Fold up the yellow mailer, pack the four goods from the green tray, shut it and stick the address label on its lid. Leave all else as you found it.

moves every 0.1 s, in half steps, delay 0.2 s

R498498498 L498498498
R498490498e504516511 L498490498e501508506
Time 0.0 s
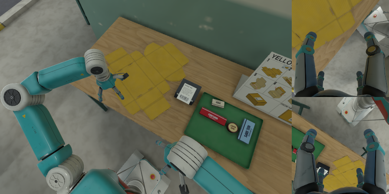C568 R520642248500600500423500563126t500427623i572500623m500572623r428500623e569602197 L452655321501600500577499437126t500573623i573500623m500427623r427500623e385614295

R498476498e507530526 L498474498e501512514
R498464500e504528531 L498462500e503508519
R500458500e501518529 L498460500e507504518
R500466498e498516524 L500466498e509508518
R500482498e496524520 Le511520516
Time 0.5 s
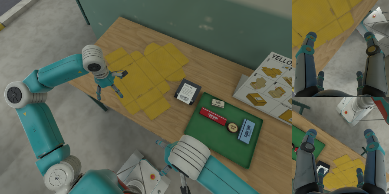C568 R520637248500600500423500563126t500427623i572500623m500572623r428500623e570606202 L452649321501600499577499437126t500573623i573500623m500427623r427500623e385615298

Re495520513 L500494500
Le505512505
hold
R498496498
hold
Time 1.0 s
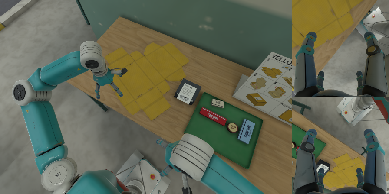C568 R520634248500600500423500564126t500427623i572500623m500572623r428500623e570611206 L452646321501600499577499437126t500573623i573500623m500427623r427500623e387618301

B500500502
B500500508
B500500517
B500500525
B500501531
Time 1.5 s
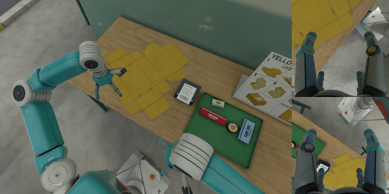C568 R520634249500600500422500563126t500427623i572500623m500572623r428500623e569611206 L451646321501600499578499438126t500573623i573500623m500427623r427500623e386619301

R498498500 B500502537
L498498500 B500503544
B500505550
R498498500 B500506555
R498498500 L498498500 B500508559
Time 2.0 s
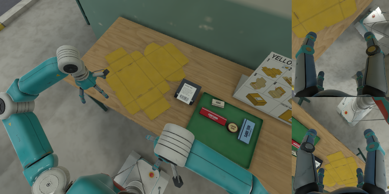C568 R510634254500600500414501551126t500427623i572500623m500572623r428500623e566611218 L432646317501600500586499449126t500573623i573500623m500427623r427500623e373619289

B500510565
B501513568
B500515571
B500517572
B501520577
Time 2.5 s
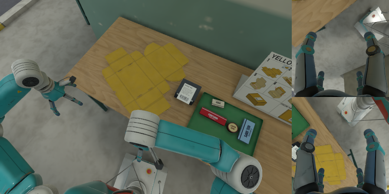C568 R493634263501600500404501528126t500427623i572500623m500572623r428500623e556611241 L401646304501600500596499472126t500573623i573500623m500427623r427500623e351619263

R498496500 B502522580
L498498500 B503525578
R500498498 B505528580
B506531573
B505534562
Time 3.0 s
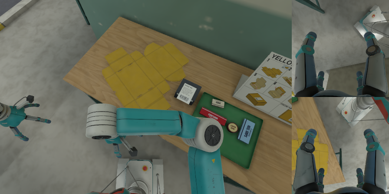C568 R468634266500600500400500497126t500427623i572500623m500572623r428500623e536611264 L369645276501600500600499503126t500573623i573500623m500427623r427500623e335619224

B505536560
B504538561
B504541555
B504544552
B503546547
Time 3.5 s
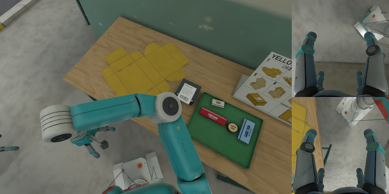C568 R444634264501600500406501467126t500427623i572500623m500572623r428500623e509611284 L346646244501600500594499533126t500573623i573500623m500427623r427500623e330619182

L500498500 B503548541
B502551535
L500498502 B502552529
B501554524
B500556517
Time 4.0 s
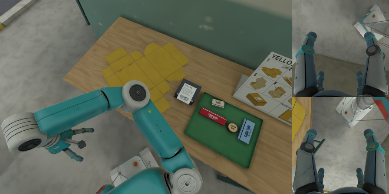C568 R426634259501600500416501446126t500427623i572500623m500572623r428500623e484611293 L336646217501600501584499554126t500573623i573500623m500427623r427500623e335619151

B499557514
B499559510
B499560506
B498560498
B500561488
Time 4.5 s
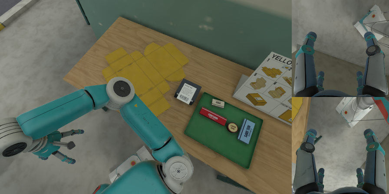C568 R418634256500600500422500437126t500427623i572500623m500572623r428500623e471611296 L333646204501600501578499563126t500573623i573500623m500427623r427500623e339619138

B506561497
B517561491
L495502505 B527560482
B537559480
R502498502 B546558479
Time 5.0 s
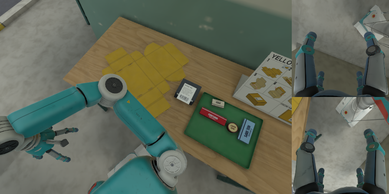C568 R412634259500600501424501435126t500427623i572500623m500572623r428500623e464611300 L328646206501600501576499565126t500573623i573500623m500427623r427500623e338619138

L498498500 B553557478
B558556477
B561555477
B563554477
B563553477
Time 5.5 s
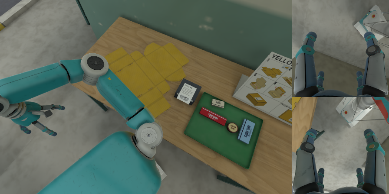C568 R393634283500600500424501435126t500427623i572500623m500572623r428500623e446611321 L309646229501600501576499565126t500573623i573500623m500427623r427500623e320619159

B560552477
R502496498 B555551477
B549550477
B541549477
B531549477
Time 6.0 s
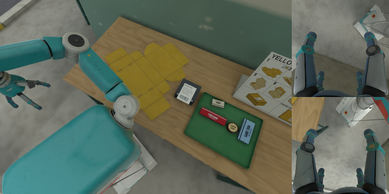C568 R371634308501600500424501435126t500427623i572500623m500572623r428500623e423611347 L287646254501600500576499565126t500573623i573500623m500427623r427500623e298619184

B521549476
L505496495 B510549476
B501549474
B498548471
B496546486
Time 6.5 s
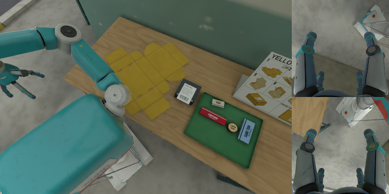C568 R364634318501600500423501436126t500427623i572500623m500572623r428500623e413611359 L278646266501600501577499564126t500573623i573500623m500427623r427500623e287619196

B496545484
B496544477
B496543472
R502498500 B495542465
B495541459
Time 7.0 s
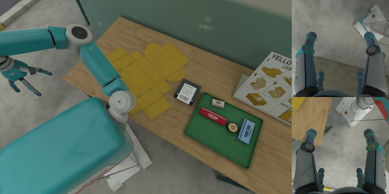C568 R371634322500600500416501445126t500427623i572500623m500572623r428500623e424611357 L281646280501600501584499555126t500573623i573500623m500427623r427500623e281619210

B496539458
B496537454
L500498500 B496535443
B496533440
R502498498 L502496500 B497530438
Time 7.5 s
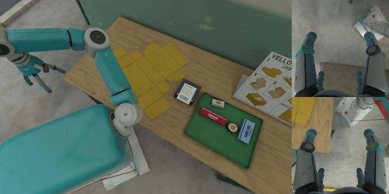C568 R385634328501600500407501463126t500427623i572500623m500572623r428500623e444611352 L288646304501600500593499537126t500573623i573500623m500427623r427500623e276619234

B497528434
R502498500 B497526429
B498523426
L500498498 B498520429
B499518421
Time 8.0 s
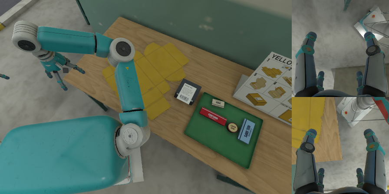C568 R407634332500600500401500489126t500427623i572500623m500572623r428500623e469611339 L307646335501600500599499511126t500573623i573500623m500427623r427500623e275619271

L504498501 B500515419
R502498500 B501512417
B501510416
B502507418
B503504421
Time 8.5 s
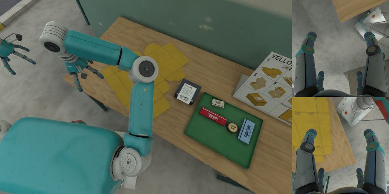C568 R430634329501600500402501518126t500427623i572500623m500572623r428500623e491611319 L335646361501600500598499482126t500573623i573500623m500427623r427500623e286619309

B503502421
B503500423
B503497428
B502494434
B502492438
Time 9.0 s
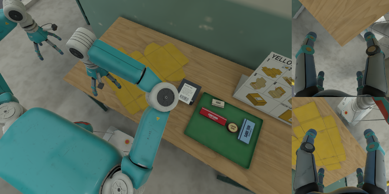C568 R451634322500600500411500546126t500427623i572500623m500572623r428500623e508611294 L369646380501600500589499454126t500573623i573500623m500427623r427500623e308619344

B502490443
B501488450
B501486456
B501484462
L500498498 B501482469
